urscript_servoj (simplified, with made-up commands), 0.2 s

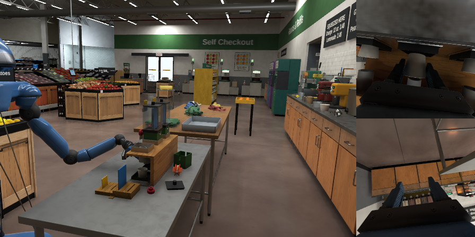R joints 49 26 99 46 -87 -44, 578 -540 88, 83 14 -55, -17 99 0, 64. L joints 33 30 84 43 -65 -45, 711 465 70, 89 -16 -44, 18 98 2, 54. Torso joints 423. Base. Camera 1294 -1099 634, -23 96 -18, 97 24 3
right: servoj([0.8491, 0.4570, 1.7281, 0.7950, -1.5246, -0.7671])
right: rq_move(81)
left: servoj([0.5799, 0.5244, 1.4704, 0.7445, -1.1398, -0.7807])
left: rq_move(110)
set_torso([0.423])
set_base([0.000, 0.000, 0.0000])

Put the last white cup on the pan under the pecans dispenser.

left: servoj([0.5597, 0.5663, 1.4009, 0.7370, -1.1058, -0.7859])
left: rq_move(113)
set_base([0.000, 0.000, -0.0001])
